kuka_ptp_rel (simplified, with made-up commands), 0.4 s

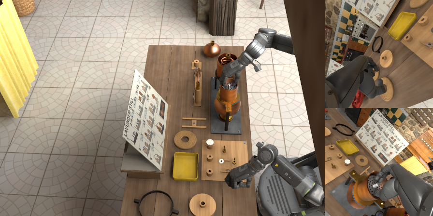R joints 68 54 -47 124 57 -93 51, 461 -217 264, 4 0 -100, 100 9 4, 23, tips 15 28 124, 24 66 125, 7 65 125, -10 41 65, -22 40 58. L joints 56 52 -53 112 34 -84 32, 518 288 146, 6 34 -94, -99 17 0, 14, tips 17 -27 106, 18 -68 108, 6 -44 74, -10 -40 66, -22 -39 60. Torso joints 276. Base. Camera 830 1100 1636, -1 -66 -75, -99 8 -5

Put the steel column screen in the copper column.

R: PTP_REL {A1 3.80, A2 -1.50, A3 1.26, A4 -0.99, A5 2.85, A6 -3.64, A7 -0.28}
R: SET_middle({middle_x -0.8, middle_y -1.4, middle_z -0.1})
R: SET_ring({ring_x 0.0, ring_y -1.1, ring_z 0.7})
R: SET_little({little_x -0.3, little_y -0.1, little_z 1.0})
L: GRIP(14.0)
